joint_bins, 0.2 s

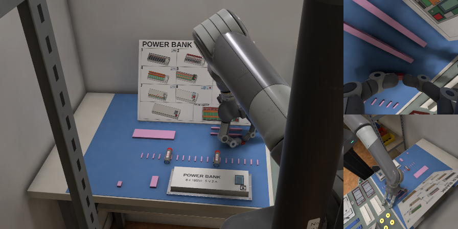R joints -14 66 -30 76 2 64 50, 661 -101 8, -19 -20 -96, 15 -97 17, 6, tips 0 -16 158, 30 113 166, 0 13 160, -30 114 166. Torso joints 819. Base. Camera -308 340 860, 80 -17 -57, -24 -97 -5

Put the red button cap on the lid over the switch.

127 124 127 130 127 130 127 0 128 128 128 128 128 128 128 128 128 128 129 126 128 128 128 128
